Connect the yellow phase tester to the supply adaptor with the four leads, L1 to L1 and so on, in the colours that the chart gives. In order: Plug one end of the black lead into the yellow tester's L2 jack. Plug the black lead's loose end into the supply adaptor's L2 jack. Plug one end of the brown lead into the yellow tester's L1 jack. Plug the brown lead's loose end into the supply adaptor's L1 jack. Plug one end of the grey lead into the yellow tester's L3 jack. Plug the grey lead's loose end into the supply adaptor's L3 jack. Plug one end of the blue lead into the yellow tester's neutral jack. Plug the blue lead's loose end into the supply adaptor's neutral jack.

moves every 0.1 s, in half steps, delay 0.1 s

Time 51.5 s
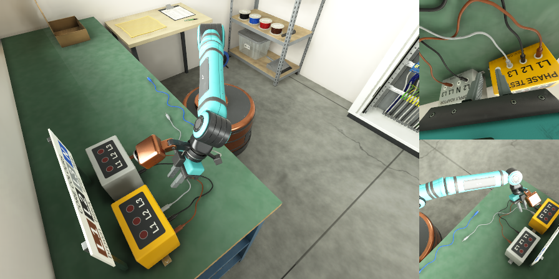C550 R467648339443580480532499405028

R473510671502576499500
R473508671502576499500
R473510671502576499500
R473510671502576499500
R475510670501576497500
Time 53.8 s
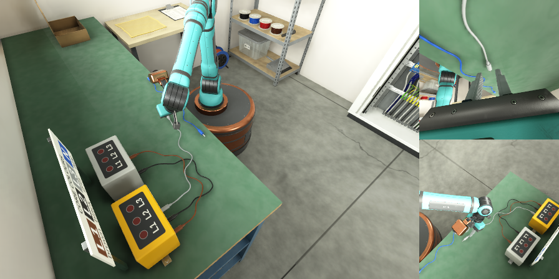C550 R452660427471581550413500450028

hold
R493518517500502500500
R486538530
R482550535
R485546532
R490530522
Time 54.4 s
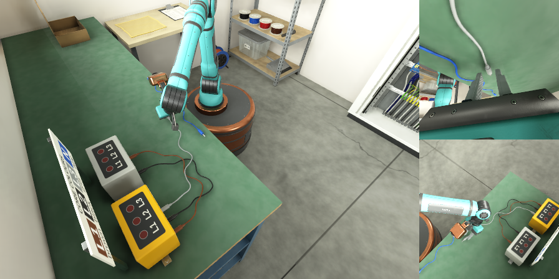C550 R450666431472581551413500451028

hold
hold
hold
R501498502500502500472
hold
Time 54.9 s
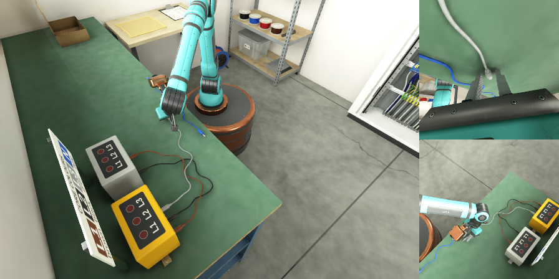C550 R449669433472581551413500451027

hold
hold
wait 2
R502472499501494502500
R502444493501486502500
R497420478500470500500
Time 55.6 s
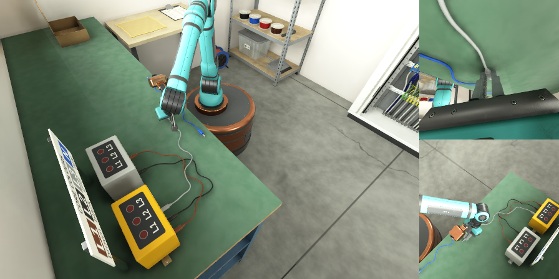C550 R448667432471581551413500451011

R490416463498454501500
R482438449498442501500
R475462441498434501500
R471480436501430502500
R470488434501430502500
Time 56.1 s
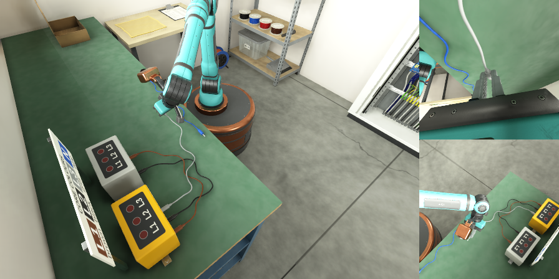C550 R445655423456581538435501424011

R472492431499428503500
R472492431498428501500
R474492433498428501500
R474492433498430501500
R476492432498430501500
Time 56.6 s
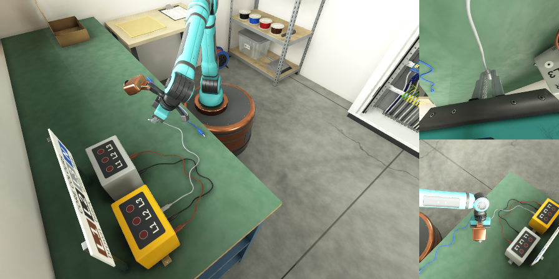C550 R439653409443581512481501402011

R476492432498428501500
R478492431498428501500
R478492431496428499500
R475496430496430499500
R473502431496434499500
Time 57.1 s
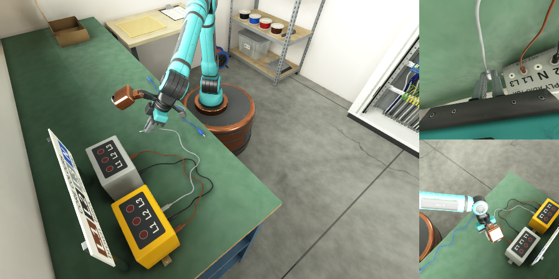C550 R434652395444581483530501405011

R465520436498446501500
R454536441498462501500
R451538451498478501500
R452528463498488501500
R470512478
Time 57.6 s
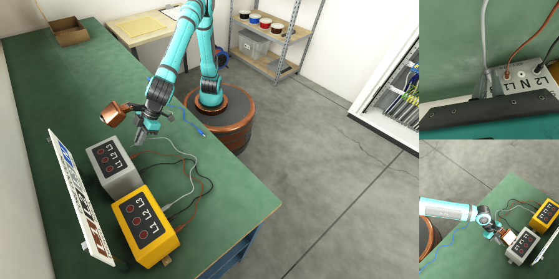C550 R426658382452581467558501419011

R484502490
hold
hold
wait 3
R498498501
R495498497
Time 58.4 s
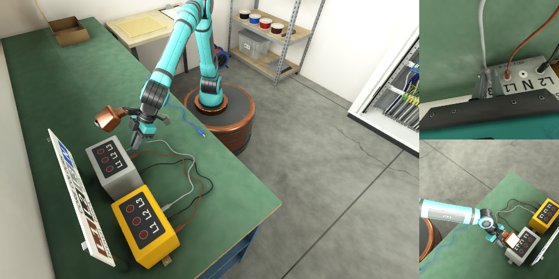C550 R423659380453581465559500420011

R492498494
R489496493
R489496493
R489496493
R489496493
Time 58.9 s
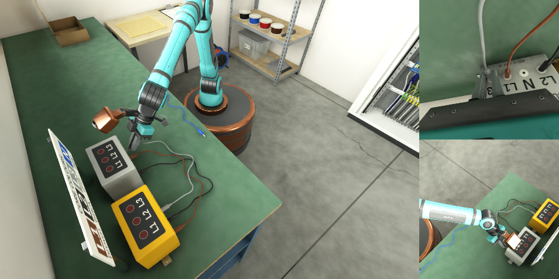C550 R421659378453581466559500420011

R487496494
R487496492
R487496492
R487496492
R484496488498500501500
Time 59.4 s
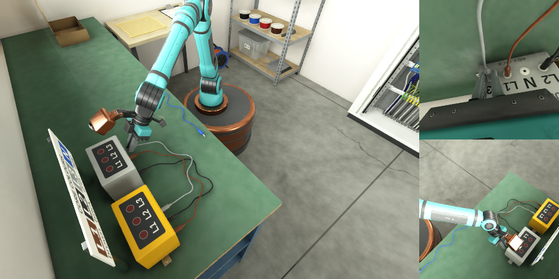C550 R420659377453582466559501420011

R481498487
R501498502500500500500
R504498507499500503500
hold
hold
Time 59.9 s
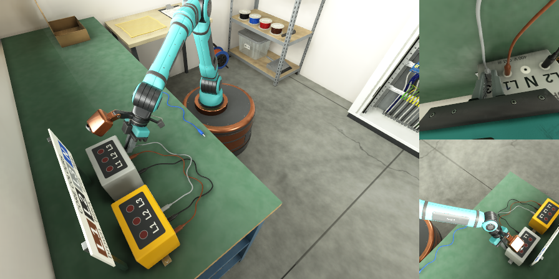C550 R418659376454582466559500419011

hold
R504496507
R501496504500500500500
hold
hold
R503496503
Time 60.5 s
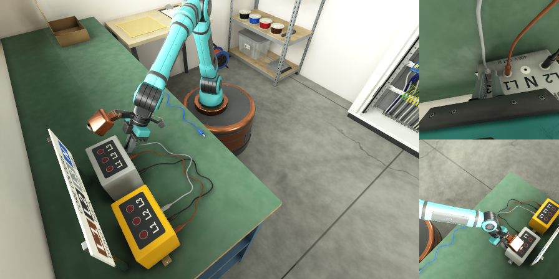C550 R418659376453581465560500420011

R501496502
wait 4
R501496502498500501512
hold
hold
R503498503500500500500
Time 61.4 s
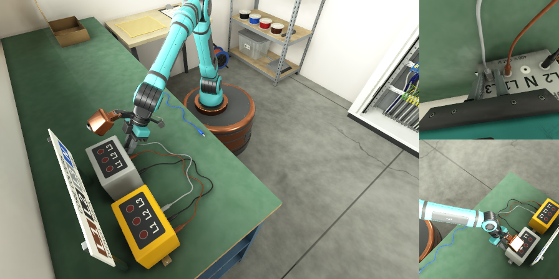C550 R418659376453581465560500420023

R509488508500498500500
R525470519500496500500
R546446533500488500500
R570430549500474500500
R587434556500458500505
